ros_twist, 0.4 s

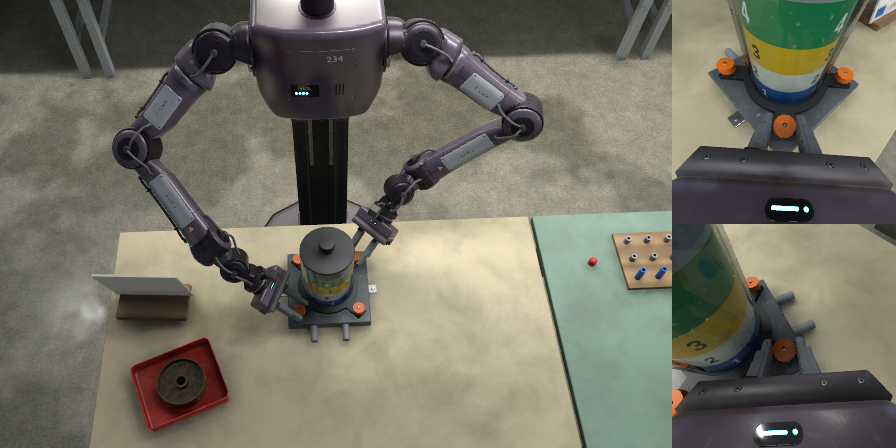R 478 -70 52, 28 71 -64, 93 -37 0, 32. L 330 78 53, 53 -55 -64, -72 -70 0, 32. Base. Camera 1251 -11 1643, -54 2 -84, 4 100 0

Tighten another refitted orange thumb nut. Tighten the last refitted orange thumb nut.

right_twist: {linear: {x: 0.025, y: 0.027, z: -0.004}, angular: {x: 0.00, y: 0.00, z: 0.00}}
right_gripper: {position: 0.032}
left_twist: {linear: {x: 0.016, y: -0.040, z: -0.006}, angular: {x: 0.00, y: 0.00, z: 0.00}}
left_gripper: {position: 0.032}
cmd_vel: {linear: {x: 0.000, y: 0.000}, angular: {z: 0.000}}
